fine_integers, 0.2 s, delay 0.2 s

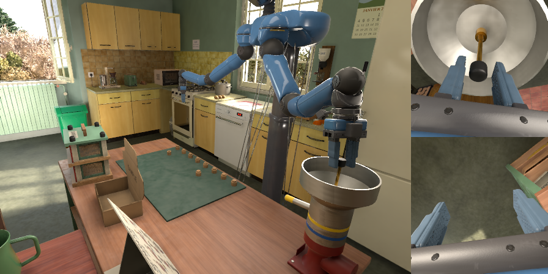R 469 -698 1055, 0 0 -100, 0 100 0, 94. L 107 855 1168, 1 20 -98, -100 4 0, 40. Base. Camera 576 1397 1453, -14 -93 -34, -99 14 2
46932,-69768,105475,2,-31411,0,9400,10683,85456,116845,-20686,21523,2089,4024,0,0,0

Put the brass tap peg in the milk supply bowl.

46942,-69796,105454,1,-31412,-7,9400,10595,83485,121424,-20143,20969,3069,4024,2,-2,2
